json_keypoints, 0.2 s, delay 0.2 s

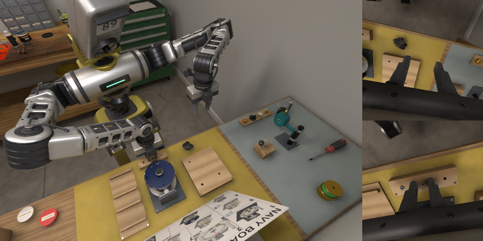R 318 -5 31, 0 0 -100, 17 99 0, 21. L 339 245 186, 0 1 -100, 16 99 1, 46. Base. Camera 719 -96 692, -56 35 -75, 57 82 -5
{"right": {"points": [317.2, -5.5, 150.9, 314.3, -25.5, 30.8, 321.2, 14.9, 30.9]}, "left": {"points": [339.4, 243.9, 306.2, 344.5, 277.1, 186.4, 333.8, 212.3, 186.1]}, "base": [0.0, 0.0, 0.000]}

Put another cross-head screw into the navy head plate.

{"right": {"points": [317.1, -5.6, 148.0, 315.9, -15.2, 28.0, 319.2, 4.5, 28.0]}}
